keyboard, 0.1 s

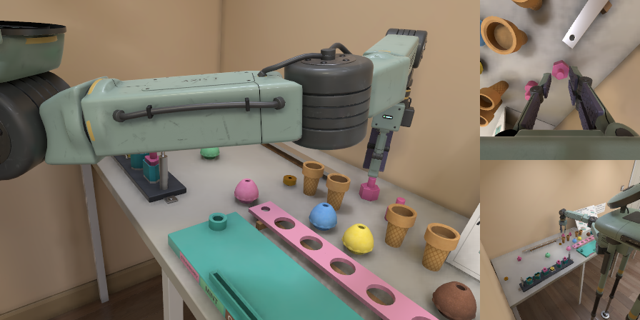R 314 290 664, 0 100 -1, 38 1 93, 32. Base. Camera 370, 2 41 91, 100 -6 0

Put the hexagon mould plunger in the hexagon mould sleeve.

> d1 f2
